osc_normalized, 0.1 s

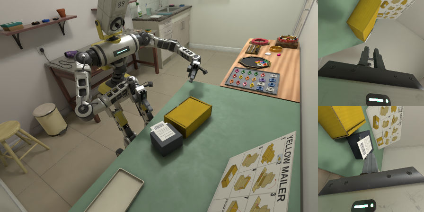R 472 -135 139, 91 -21 -34, 33 -8 94, 0. L 468 235 137, 44 -88 -18, 34 -3 94, 16. Base. Camera 995 -536 672, -59 52 -62, 72 69 -10

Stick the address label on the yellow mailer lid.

[0.028, -0.016, -0.094, 0.000, 0.000, 0.000, 0.42, 0.000, 0.000, 0.000, 0.000, 0.000, 0.000, 0.71, 0.000, 0.000, 0.000]
